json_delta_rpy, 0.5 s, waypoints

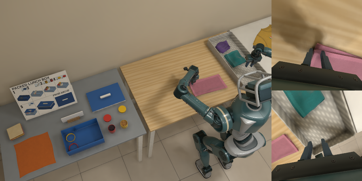R 410 -332 960, 0 0 -100, -33 -94 0, 31. L 509 132 817, 0 -5 -100, 0 -100 5, 27. Base. Camera -409 993 2601, 49 -19 -85, -38 -93 -1

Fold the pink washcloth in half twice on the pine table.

{"right": {"position": {"x": 0.3, "y": -0.1, "z": -0.5}}, "left": {"position": {"x": 0.0, "y": -11.4, "z": -2.7}, "rotation": {"roll": 0.2, "pitch": 0.0, "yaw": 0.1}, "grip": 0.04}, "base": {"forward": 0.0, "left": -0.1, "turn_left": 0.0}}
